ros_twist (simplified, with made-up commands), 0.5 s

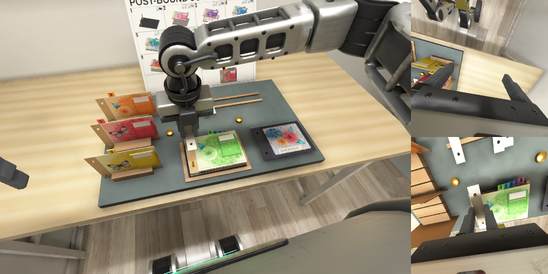R 392 -53 879, 1 0 -100, -6 -100 0, 21. L 280 270 1000, 0 0 -100, 0 100 0, 110. Base. Head -15 54. Camera 110 -19 1247, 56 -15 -81, -26 -96 0

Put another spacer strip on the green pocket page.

right_twist: {linear: {x: -0.055, y: 0.009, z: -0.020}, angular: {x: 0.00, y: 0.00, z: 0.00}}
right_gripper: {position: 0.000}
left_twist: {linear: {x: 0.000, y: 0.000, z: 0.000}, angular: {x: 0.00, y: 0.00, z: 0.00}}
left_gripper: {position: 0.110}
cmd_vel: {linear: {x: 0.000, y: 0.000}, angular: {z: 0.000}}
head: {pan: 0.00, tilt: 0.00}
